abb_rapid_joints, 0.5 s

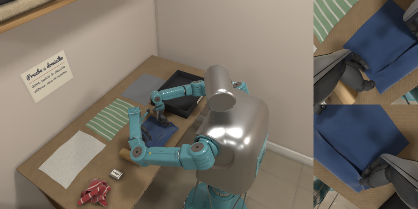R joints 73 18 -72 70 78 -102 51, 446 -96 828, -83 1 -56, 56 0 -83, 0, tips 15 40 125, 21 51 126, 5 49 126. L joints 75 19 -68 76 70 -102 52, 483 98 863, -70 0 -71, -71 0 70, 38, tips 15 -20 124, 21 -74 125, 4 -74 125. Torso joints 265. Base. Camera -122 808 2006, 43 -60 -68, -84 -55 -6
T_ROB_R: MoveAbsJ [72.8,17.7,-72.4,70.5,78.1,-101.5,50.5], vmax, fine, tool0;
T_ROB_R: g_MoveTo 0.0;
T_ROB_R: Set_thumb [15.4,39.5,125.3];
T_ROB_R: Set_index [20.7,51.3,125.7];
T_ROB_R: Set_middle [4.8,48.5,125.6];
T_ROB_L: MoveAbsJ [75.2,18.7,-67.7,76.1,70.2,-102.0,52.2], vmax, fine, tool0;
T_ROB_L: g_MoveTo 38.4;
T_ROB_L: Set_thumb [14.8,-20.2,124.2];
T_ROB_L: Set_index [21.3,-73.6,125.4];
T_ROB_L: Set_middle [3.9,-73.5,125.2];
Set_torso [264.9];
Set_base [0.0,0.0,0.0];

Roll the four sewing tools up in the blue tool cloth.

T_ROB_R: MoveAbsJ [72.9,17.7,-72.4,70.6,78.1,-101.6,50.6], vmax, fine, tool0;
T_ROB_R: Set_thumb [16.1,57.1,118.9];
T_ROB_R: Set_index [19.7,39.1,120.5];
T_ROB_R: Set_middle [5.0,43.2,122.8];
T_ROB_L: MoveAbsJ [74.2,25.0,-70.7,101.1,58.0,-97.1,68.2], vmax, fine, tool0;
T_ROB_L: g_MoveTo 50.8;
T_ROB_L: Set_thumb [14.7,-13.8,124.2];
T_ROB_L: Set_index [21.4,-80.2,125.4];
T_ROB_L: Set_middle [3.9,-79.5,125.2];
Set_base [0.0,0.1,0.0];
